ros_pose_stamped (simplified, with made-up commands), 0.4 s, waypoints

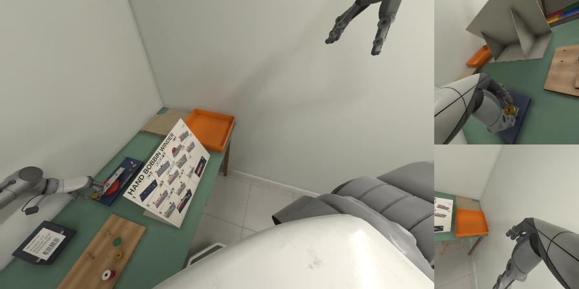R 383 -583 616, 0 0 -100, 100 0 0, 104, tips 9 -10 133, 25 112 135, 7 113 135, -11 113 131. L 618 360 66, 0 0 -100, -17 98 0, 22, tips 15 -30 134, 26 -68 135, 7 -68 135, -11 -44 66. Base. Camera 124 -36 736, 59 -29 -76, -45 -90 0
right_pose: {position: {x: 0.3834, y: -0.5832, z: 0.6155}, orientation: {x: -0.707, y: -0.707, z: 0.000, w: 0.001}}
right_gripper: {position: 0.1037}
right_thumb: {thumb_x: 0.0088, thumb_y: -0.0100, thumb_z: 0.1331}
right_index: {index_x: 0.0249, index_y: 0.1122, index_z: 0.1349}
right_middle: {middle_x: 0.0065, middle_y: 0.1127, middle_z: 0.1353}
right_ring: {ring_x: -0.0114, ring_y: 0.1131, ring_z: 0.1313}
left_pose: {position: {x: 0.6179, y: 0.3604, z: 0.0660}, orientation: {x: -0.087, y: 0.996, z: -0.001, w: 0.000}}
left_gripper: {position: 0.0222}
left_thumb: {thumb_x: 0.0151, thumb_y: -0.0298, thumb_z: 0.1344}
left_index: {index_x: 0.0260, index_y: -0.0682, index_z: 0.1354}
left_middle: {middle_x: 0.0068, middle_y: -0.0681, middle_z: 0.1348}
left_ring: {ring_x: -0.0106, ring_y: -0.0440, ring_z: 0.0659}
base: {forward: 0.0000, left: 0.0000, turn_left: 0.000}

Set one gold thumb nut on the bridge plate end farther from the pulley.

right_pose: {position: {x: 0.3830, y: -0.5829, z: 0.6157}, orientation: {x: -0.707, y: -0.707, z: 0.000, w: 0.001}}
left_pose: {position: {x: 0.6173, y: 0.3619, z: 0.0653}, orientation: {x: -0.318, y: 0.948, z: 0.000, w: 0.000}}
left_gripper: {position: 0.0288}
left_thumb: {thumb_x: 0.0151, thumb_y: -0.0267, thumb_z: 0.1342}
left_index: {index_x: 0.0261, index_y: -0.0733, index_z: 0.1354}
left_middle: {middle_x: 0.0068, middle_y: -0.0721, middle_z: 0.1348}
left_ring: {ring_x: -0.0106, ring_y: -0.0441, ring_z: 0.0670}
